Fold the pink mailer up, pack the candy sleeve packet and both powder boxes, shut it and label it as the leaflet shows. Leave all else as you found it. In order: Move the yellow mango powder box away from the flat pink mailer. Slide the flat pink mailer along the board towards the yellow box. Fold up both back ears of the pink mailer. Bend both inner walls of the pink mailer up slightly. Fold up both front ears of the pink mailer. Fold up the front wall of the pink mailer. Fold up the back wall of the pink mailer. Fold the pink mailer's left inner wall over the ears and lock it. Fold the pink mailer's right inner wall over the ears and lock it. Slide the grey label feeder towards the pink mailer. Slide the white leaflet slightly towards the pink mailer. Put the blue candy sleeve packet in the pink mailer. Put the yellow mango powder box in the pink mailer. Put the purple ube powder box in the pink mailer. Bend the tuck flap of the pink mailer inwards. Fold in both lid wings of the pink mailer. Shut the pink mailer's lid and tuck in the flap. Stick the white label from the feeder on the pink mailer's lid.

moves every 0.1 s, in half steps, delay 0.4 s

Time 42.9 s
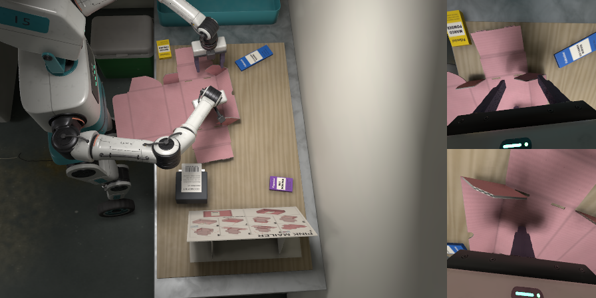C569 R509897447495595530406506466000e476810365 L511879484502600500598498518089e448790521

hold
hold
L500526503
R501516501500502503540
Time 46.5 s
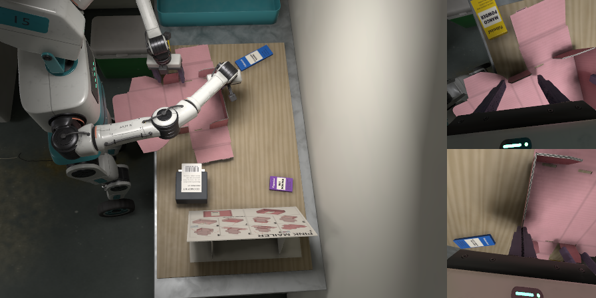C569 R523884465494595531402500482002e475810391 L472887474510599502599490492088e439777528

L553466517499484482500
L560472521498482483500
L566482522498482486500
L567496520498482491500
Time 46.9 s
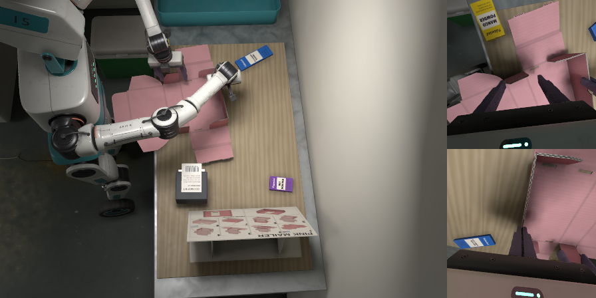C569 R523884465495595531402500482002e475810391 L475883475515599503599485497089e438776528

L567508520497484497500
L563522519497488503500
L557532516497494508493
L546540512496498514500
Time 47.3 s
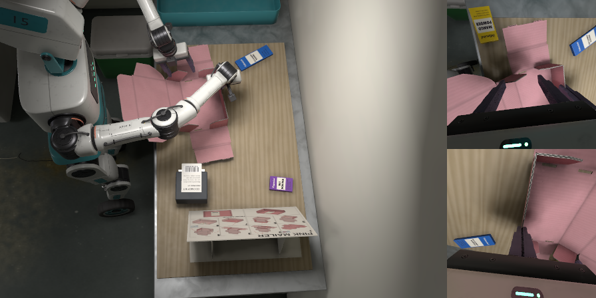C569 R523884465495595531402501482002e475810391 L485876478522597504597477510089e435773530

L535544512498498518500
L519542509498500518500
L505540506498500515500
L495538507498500510500
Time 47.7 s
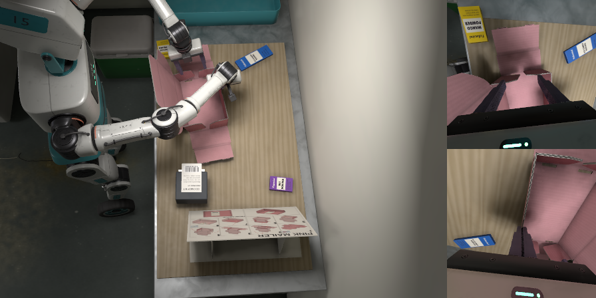C569 R523884465495595531402500482002e475810391 L496877481515599503597485518086e439778529

L493540507500502506500
hold
L491538505
hold
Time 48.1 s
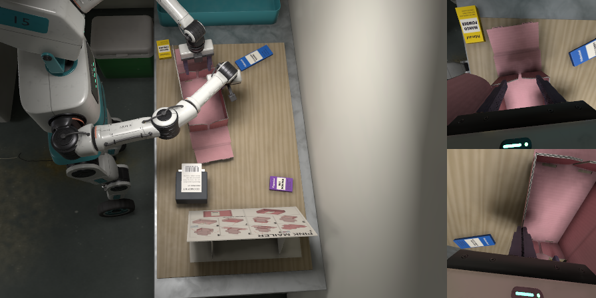C569 R523884465495595531402500482002e475810391 L500881482502600500598498519081e444786526

hold
R500530500499500501522
R500524500
R499518499
R499506499500500500495
R499474496500498500500
R499442484499492499500
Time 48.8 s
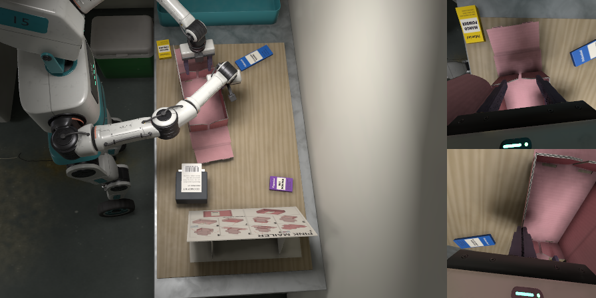C569 R523884465495595531402500482002e475810391 L500881482501600499598499519080e444787526

R500436449499474493500 L491538505501500501500
R503452405501452489500 L490540504
R505476377498442489500
R508480369495440486500
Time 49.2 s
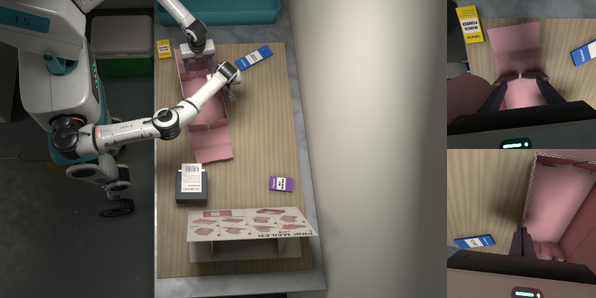C569 R522884464494595530402500482002e476809390 L500881482501600499598499518080e444787526

R501490373492438485500
R495498372489434488500e487484417
R496498377489432491500
R494500386491436490500 L501500499
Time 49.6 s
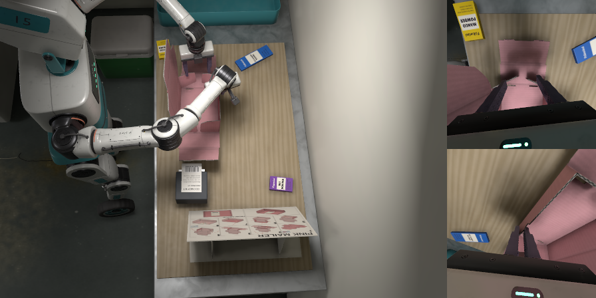C569 R521876450496596526408506461015e477803376 L499882480500600497598500518082e444787526

R493514391488438489500
R493526391485434489500
R494534389484432488500
R493532388485432487500
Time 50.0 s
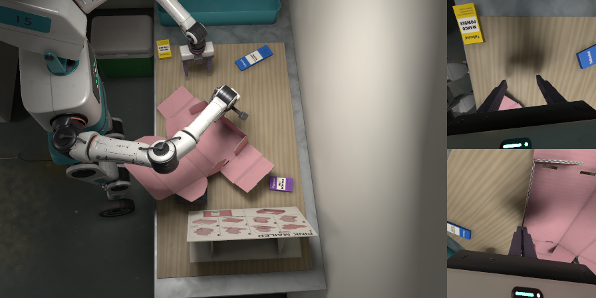C569 R522874425496598520431512428003e474799356 L499886483499600499598501519082e445789526

R489536375481434488500
R490538379482438486500
R492552396482450489500
R495568423486464494500
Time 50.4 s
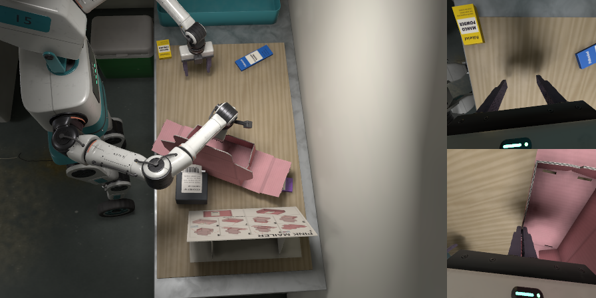C569 R520876407495599514469512406003e470801345 L499886483500600499598500518082e445789526

R497578452489476494500
R494594454e499524496
R491598454e501526499 Le502498496
R509510495501500501500
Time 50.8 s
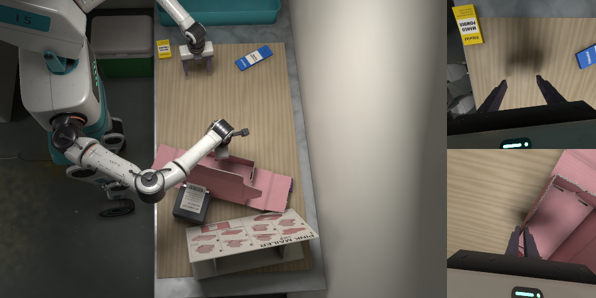C569 R519882387498600505508505400012e465803334 L499885483500600499598500518082e445789526

R507506493
hold
hold
hold
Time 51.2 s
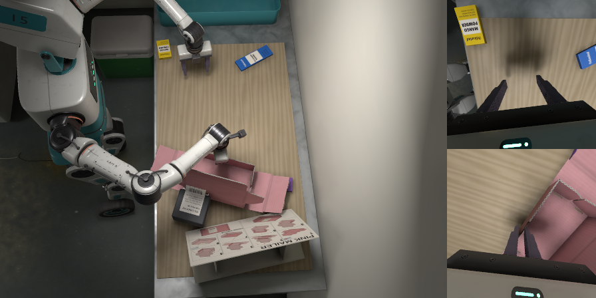C569 R520885387503600505515504401015e465804334 L497885483501600499598499518082e445789526

hold
hold
R493508498497510506500 L500480500
R491508505495528507500 L500460500
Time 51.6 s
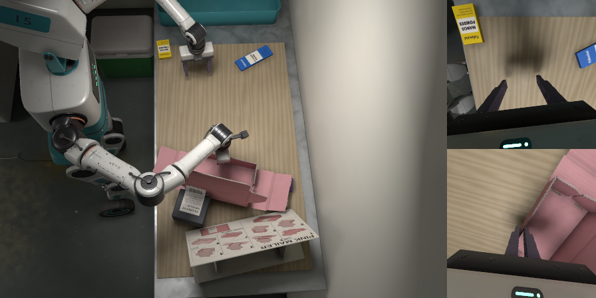C569 R521885387503600506511506401012e465803334 L499885483500600500598500518082e445788526

R492506512494534505500 L500452497
R494504517494532505500 L499454496500500500506
R490504525494524505500 L495450488500504500500
R485504538496518504500 L490442477501510499500
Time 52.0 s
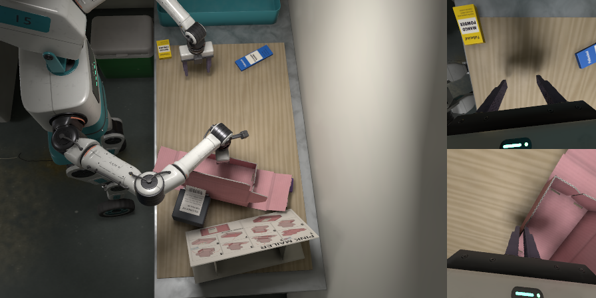C569 R521885387502600505506505400010e465803335 L499884483500600500598500518082e444787526

R482502552 L483434464502514496500
R481502563501502501500e517490539 L479432457503518494500
R483502567e516490542 L478436458502518496500
R484502569503502500500e516498542 L481444464500514497500
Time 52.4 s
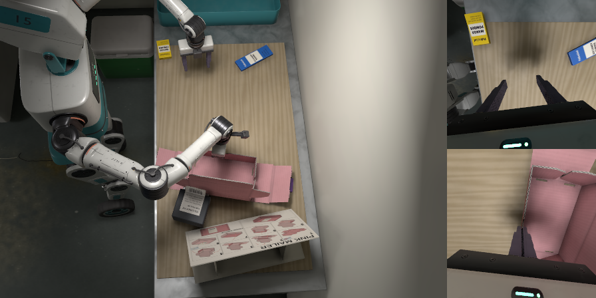C569 R520885392500600500481500402002e468802339 L498873482500600500599500517082e442782526

R487502569501506499500e515504540 L488468478501508499500
R487502569501508499500e515506543 L498490491
R490502569503508500500e513500547
R491502568501510499500e510498547 L501502501
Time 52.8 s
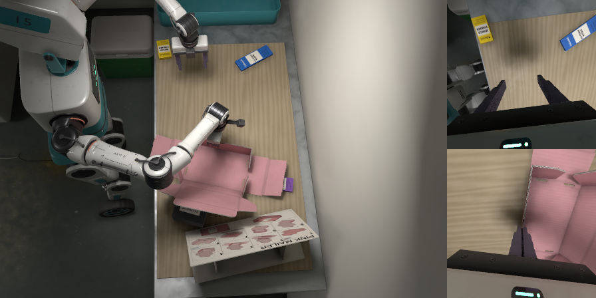C569 R516885404499600499477499403002e471801348 L494859473504600501600496505088e439774524

R498502564501520499500
R507502561504532499500
R513502556501538499500
R513502553501540499500
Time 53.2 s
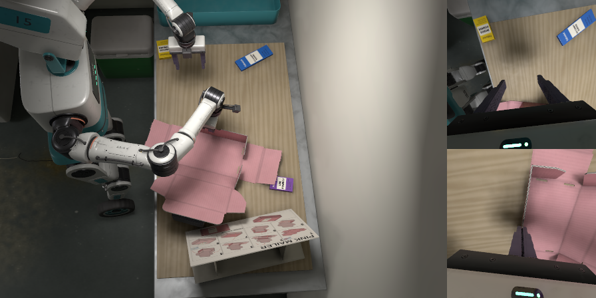C569 R513885419499600499472498404002e474801358 L493854470505600502600495501088e438772522

R518502543501542499500
R520502531503542497500
R520504522500542497500
R522504521500542497500
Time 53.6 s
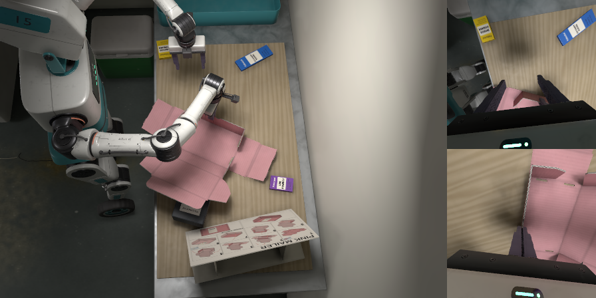C569 R513885432498600498453498412002e476802370 L493854470505600502600495501088e438772522

R522504521500542497500
R522504521500544497500
R519504521499544496500
R516504523499542496500
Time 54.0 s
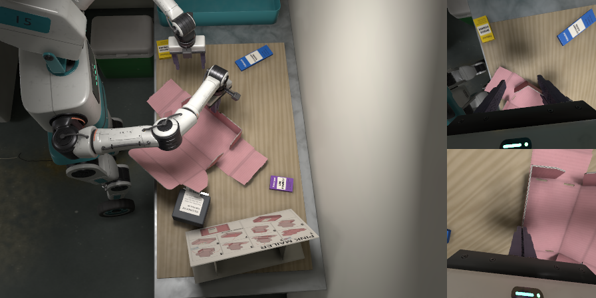C569 R517885439498600499429498430002e476803380 L493854470505600502600495501088e438772522

R511504536499540496500
R503504545499538496500
R500504533499524496500
hold
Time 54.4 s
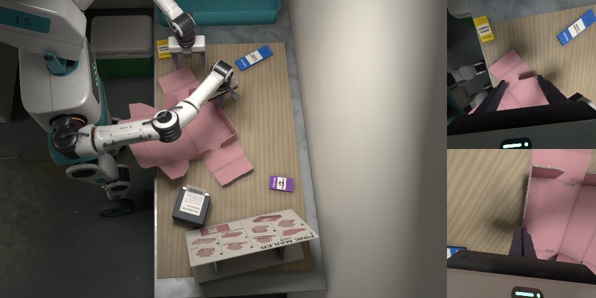C569 R520885444497600499411497455002e476805387 L493854470505600502600495501088e438772522

hold
hold
hold
hold
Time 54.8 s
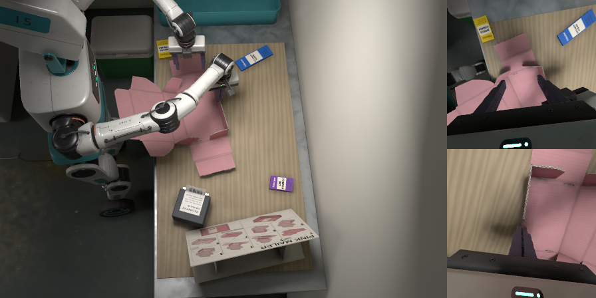C569 R521885451497600500403497478002e474806395 L493854470505600502600495501088e438772522

L500500500
L499500501
hold
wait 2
R514506509509504495507
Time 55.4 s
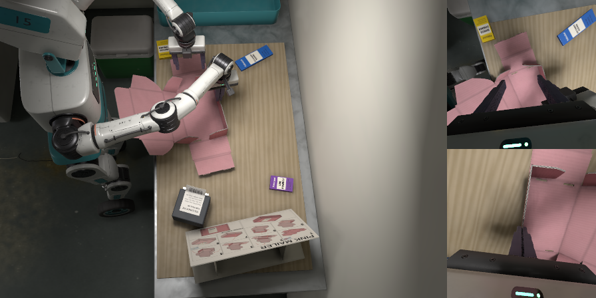C569 R521885451497600500402497478002e474806395 L493854470505600502600495501088e438772522

R522508521519506497500 L497504503499500499500
R523510531527506497500 L482522513499496496500
R518514538530504497500 L468542527499492496500
R510516537530502500500 L454556536500490494500
R505518538527500500507 L454556536499490493500
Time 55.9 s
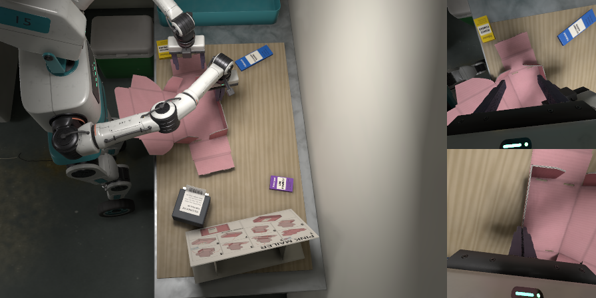C569 R521885452498600501402498479003e474806395 L492854470505600502600495501088e438772523

R504518534 L471536524
R500516524509500498507 L491514511
hold
hold
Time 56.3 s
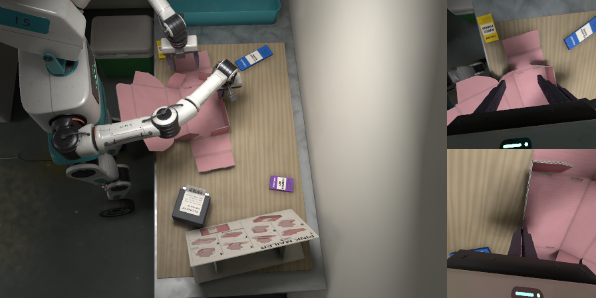C569 R524885455496599517402499482005e475809391 L486862475509600502599491506088e434772529

hold
R497514508503498500490 L499522493502498496500
R494516505503496500500 L496542487502496490500
R493518501 L496546487502496487500
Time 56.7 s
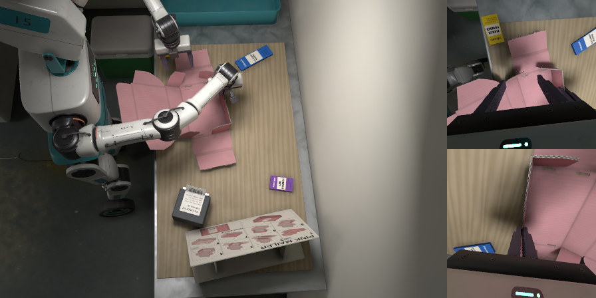C569 R525886459497597523402501482005e476810389 L482866478511599501599489509088e432772533

R494518500503496500500 L502542487502496487500
R494518500 L521528497502494487500
L541514506499494487500
L549506512499490493500
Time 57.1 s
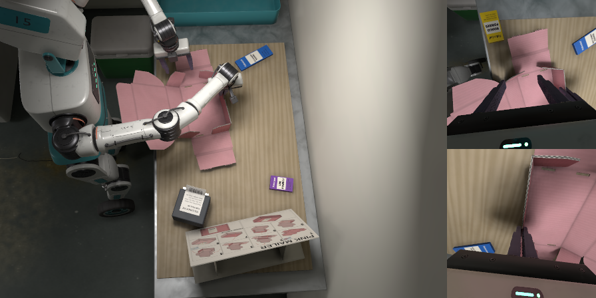C569 R524886458496597523402501481005e476810389 L481871476514599502598486510088e434772531

R503518500501500499500 L553514511496488501500
L552524507495492507500
L548534505495496510490
L538540503495498515500
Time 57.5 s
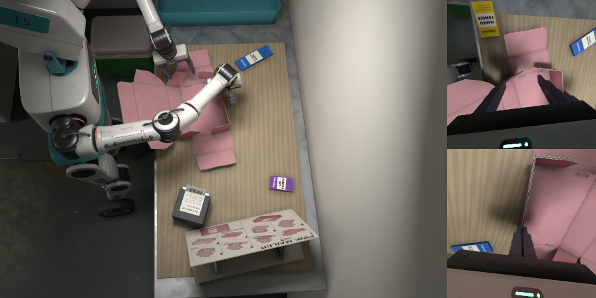C569 R523886458496597524402500480002e476810388 L484876475523597505596476514088e436772528

L528546501495498521500
L514544495495498518500
L502542487494498514500
L495538486495498510500
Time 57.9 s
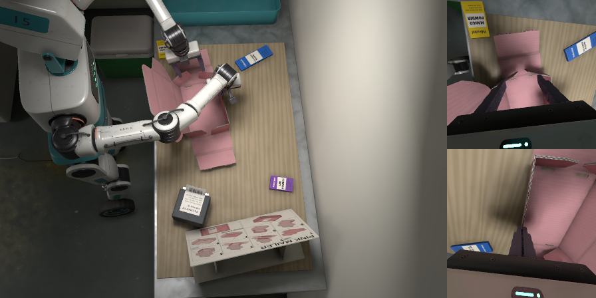C569 R523886458496597524402501480002e476810388 L494876478518598504596482519087e440778527

L491540484495498507500
L488538484
hold
hold
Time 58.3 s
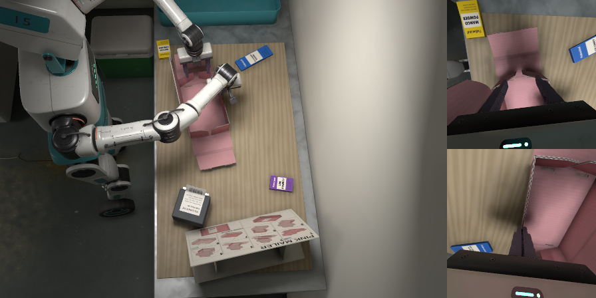C569 R523886458496597524402501480002e476810388 L499880478503600501598496520076e445786524

hold
hold
R506512500 L484536482
R507506499501500499522 L485536478
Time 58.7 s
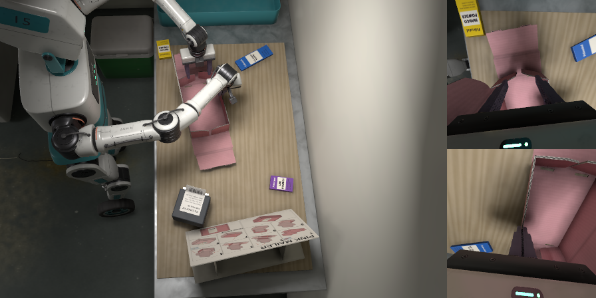C569 R523886458496597524402501480002e476810388 L500881477501600501598499519076e446788522

R507504499 L484538479
L482538486499498501500
hold
hold
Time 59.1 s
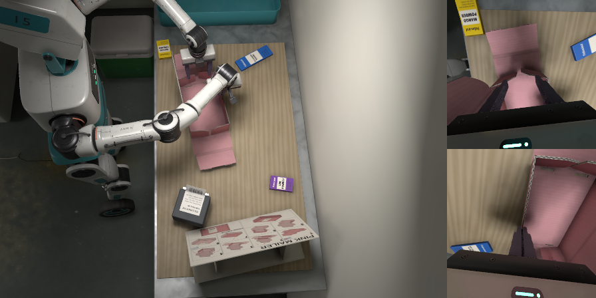C569 R523886458495597524402500480002e476810388 L501881476501600500598499519076e446788522

R500500497
hold
hold
hold
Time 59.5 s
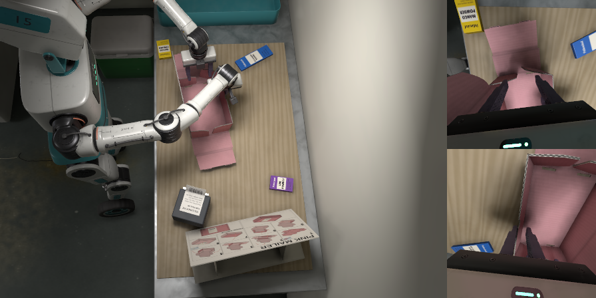C569 R524886458496597524402501480025e476810388 L501881475501600500598499519076e447788521

R492490497 L480530496500498494500
R483482494 L480526499502498490500
R486486494 L478526506
R496496498500498500500 L480530513
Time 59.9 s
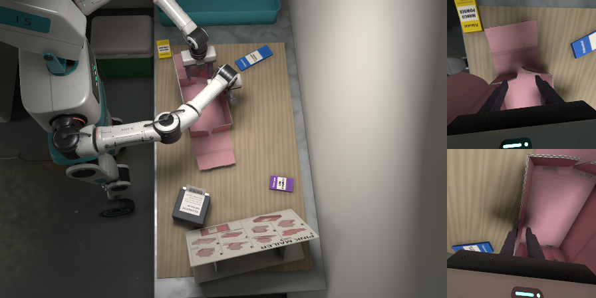C569 R524886458496597524402501480025e476810387 L501881475501600500598499519076e447788521

L484536515500500506500
R500502503 L484538509498502510500
L484536501498502513500
L485536498498500513500
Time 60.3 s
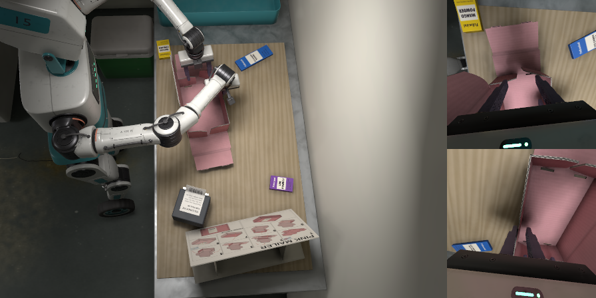C569 R521884457497597524402502480025e476808383 L500880475506600501598494520076e445786522

L486534491
L487532485
L484530485
hold
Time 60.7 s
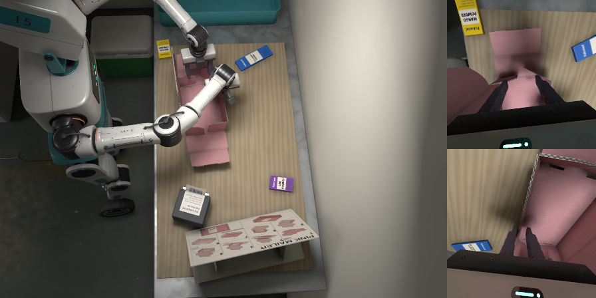C569 R522884457496597524402502479025e476808383 L501881477499600499598501520076e446788523

hold
hold
R506510500500504500500
R510520499500506500475
